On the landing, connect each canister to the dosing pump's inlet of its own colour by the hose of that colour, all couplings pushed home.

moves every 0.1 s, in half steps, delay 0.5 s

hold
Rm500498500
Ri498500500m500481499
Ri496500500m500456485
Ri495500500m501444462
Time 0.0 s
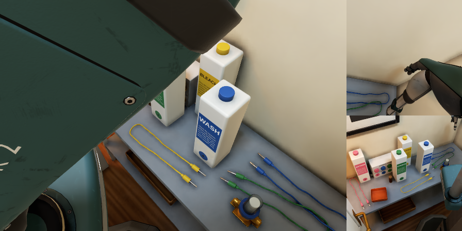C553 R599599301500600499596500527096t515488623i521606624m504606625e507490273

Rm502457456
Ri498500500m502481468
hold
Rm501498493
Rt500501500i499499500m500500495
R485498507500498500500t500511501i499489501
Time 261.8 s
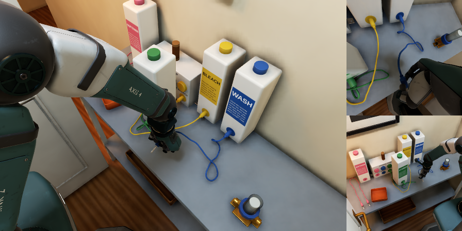C553 R483663340444580523574560470003t518533606i518559608m507545562e454534292

R526500478500506500500 B500500520
R526500478500508500500 B500500521
R526500478500510500500 B500500521
R526500478500508500500 B500500522
R528500477500508500500 B500500522
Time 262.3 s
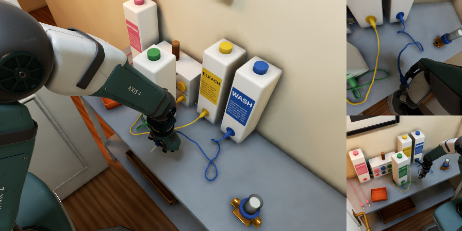C553 R482663341444580523574560470003t518533606i518559608m507545562e454534293

R528500477500508500500 B500500522
R528500477500508500500 B500500522
R528500477500510500500 B500500522
R528500477500510500500 B500500523
R528500477500508500500 B500500523
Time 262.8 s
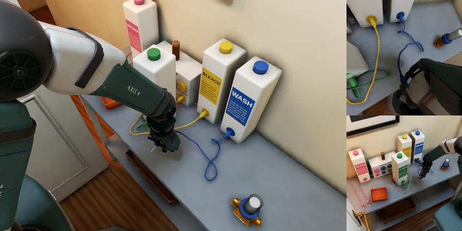C553 R482663341444580522574560470003t518533606i518559608m507545562e454534293

R530500476500508500500 B500500524
R530500476500510500500 B500500524
R530500476500510500500 B500500524
R530500476500508500500 B500500524
R531500475500508500500 B500500524
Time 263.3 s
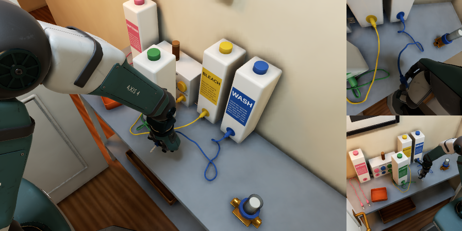C553 R482663341444580523574560470003t518533606i518559608m507545562e453534294

R531500475500510500500t498503499i502490493 B500500524
R531498475500510500500 B500500524
R531498475500510500500 B500500525
R531500475502510499500 B500500525
R531500475500510500500 B500500525
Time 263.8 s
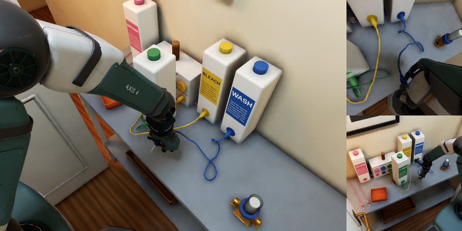C553 R482663341444580522574560470003t518533606i518559608m507545562e452534294

R531500475500510500500 B500500525
R533500474500510500500 B500500526
R533500474500510500500 B500500526
R533500474500510500500 B500500525
R533500474500510500500 B500500525
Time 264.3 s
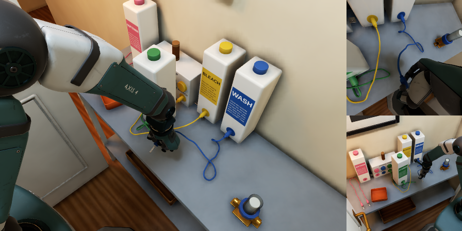C553 R482663341444580522574560470004t516533607i518558607m507545562e452534295

R533500474500510500500t500504498 B500500526
R533500474500510500500 B500500526
R533500474500510500500 B500500526
R533500474500510500500 B500500526
R533500474500510500500 B500500526
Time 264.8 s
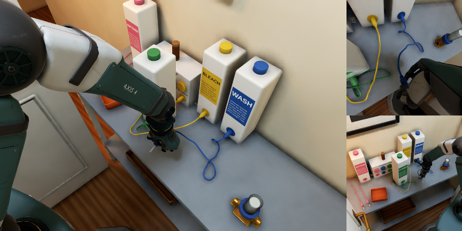C553 R482663341444580522574560470004t516533607i518558607m507545562e451534295

R532500472500510500500 B500500526
R534500471500510500500 B500500526
R535500473500510500500 B500500527
R533500474500510500500 B500500527
R533500474500510500500 B500500527
